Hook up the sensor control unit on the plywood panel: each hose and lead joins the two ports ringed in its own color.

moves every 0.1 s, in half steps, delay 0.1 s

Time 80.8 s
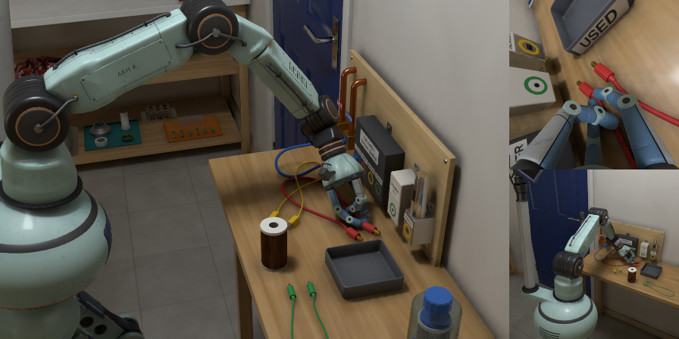C533 R547727546534572439454569556014t500526611i506502646m488505649e469619565

Ri480501487
hold
hold
R500494500
R500484500
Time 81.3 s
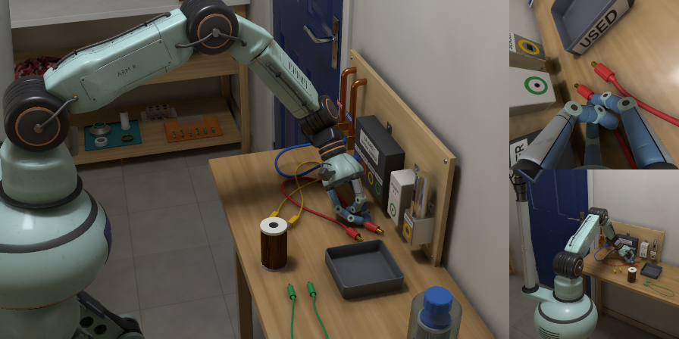C533 R547727546534572439455569556015t500526611i500504642m484504650e469619565

R500474500i510499505
R500466500i516497507
R497470499i520496508
R497480499i506499503
R500490500i495502498
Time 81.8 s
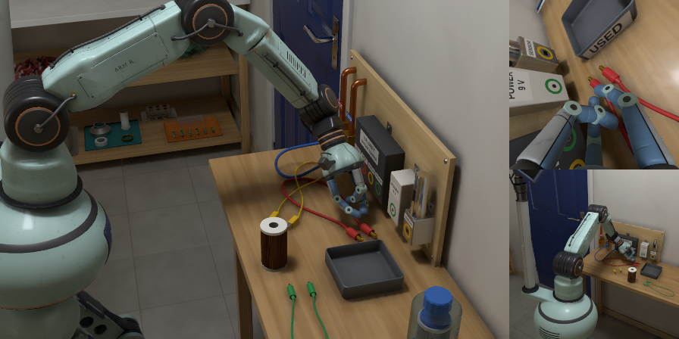C533 R547720546534572439454569556016t500526611i515500649m495503646e467614565

Rt500500499i490502496
hold
Rt500500499i496500498
hold
Ri497500499
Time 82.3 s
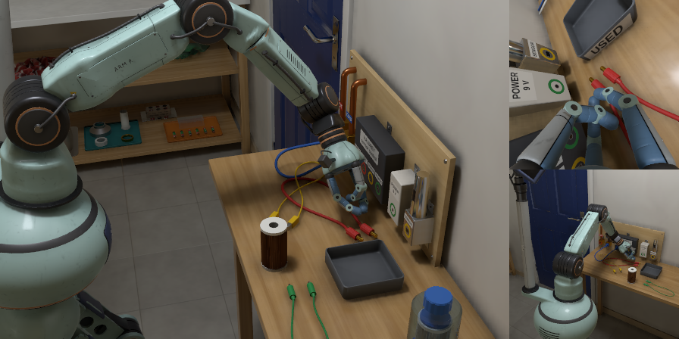C533 R547719546534572439455569556011t500526610i508503646m495503646e467613565

Rt500500501
hold
Ri507506500m490506500
hold
Rm492505500
Rt500500499
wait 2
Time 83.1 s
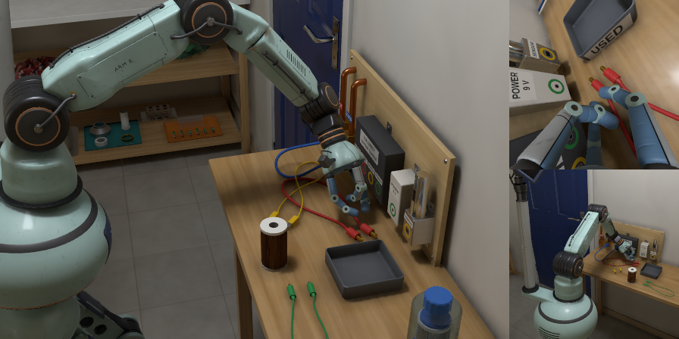C533 R547719546534572439455569556024t500526610i515509646m485509646e467613565

hold
hold
Rt500500501
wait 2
R498500501
R494500501
R492500503502498499500
R492502503
R492504503501498502500
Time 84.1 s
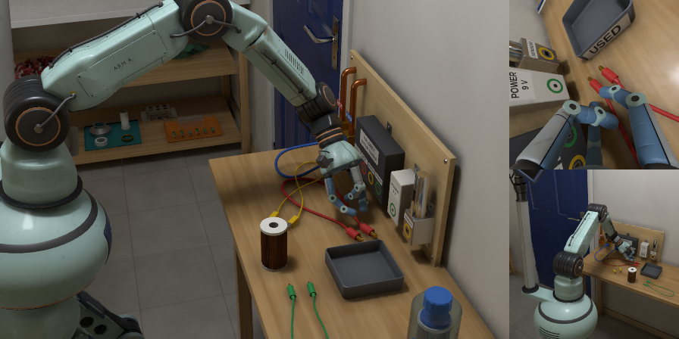C533 R546719546535572440454569556024t500526611i515509647m485509646e467612565

R494504501
R497502502
hold
hold
hold
hold
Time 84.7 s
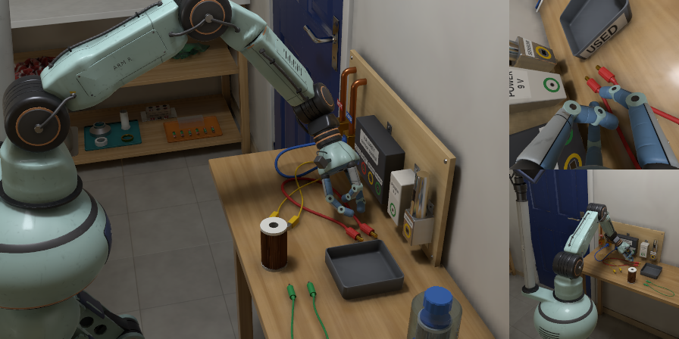C533 R545720547535572440453569556024t500526611i515509647m485509646e466611565

hold
R505508492
R511516484
R513526483499500498500
R512532485
R506528491
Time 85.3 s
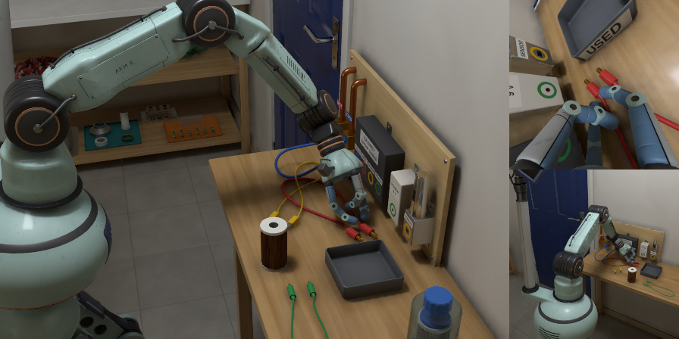C533 R547724544535572440454569556024t500526611i515509647m485509646e468614564

R503518498500502500500
R500508500
hold
Ri500501501
Ri500502501m499501501
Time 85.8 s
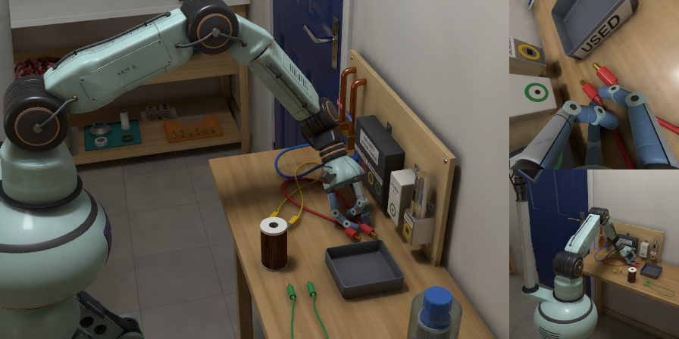C533 R547727543534572439454569556024t500526611i515508646m485508646e470618564

Ri500503502
Ri500504502m499502502
Ri500505501
Ri501504500m499503501
Ri501504499
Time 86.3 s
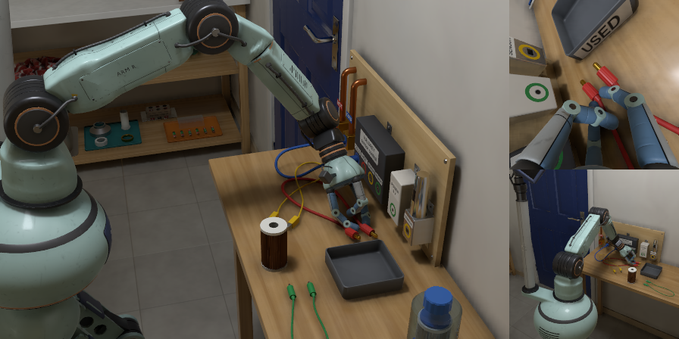C533 R547727543534572439454569556024t500526611i514509648m485508647e470618564

Ri493497499m507497500
Ri486492497m513494498
Ri487493497m513494498
hold
Ri490498496m510498497
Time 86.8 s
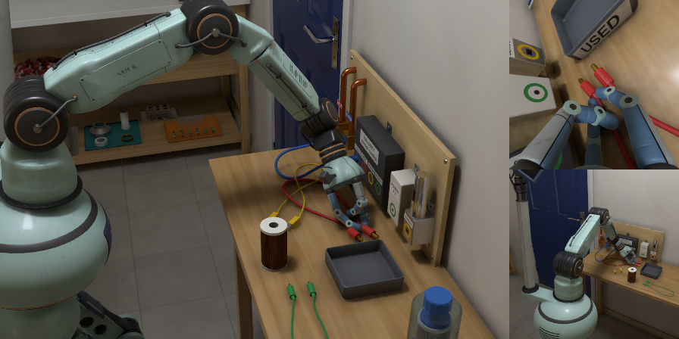C533 R547727543534572439454569556016t500526611i511504648m490504648e470618564

Ri489499496
hold
hold
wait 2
R500494500500498500500
R498488501
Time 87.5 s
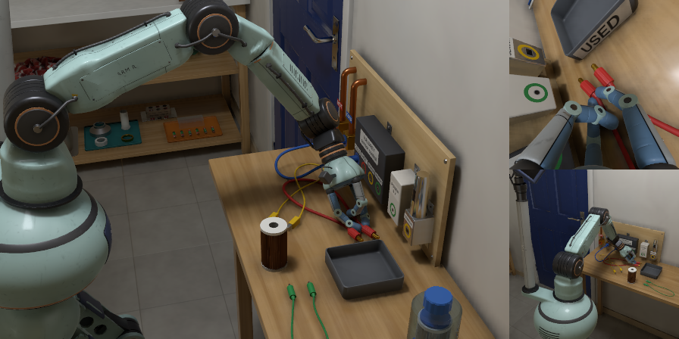C533 R547727543534572439454569556016t500526611i511504648m490504649e470618564

R497478502504496502500
R493470504508492505500
R486462509514484508500
R482458513521476511500
R478458518526466512500
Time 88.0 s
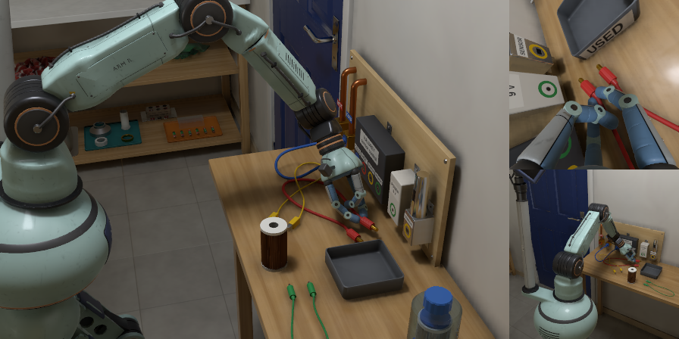C533 R546721545536576446448564556016t500526611i511504648m490504649e466609562

R474462523529458512500
R471470525531454511500
R472476527533454508500
R474478533529452498500
R474482542525448484500
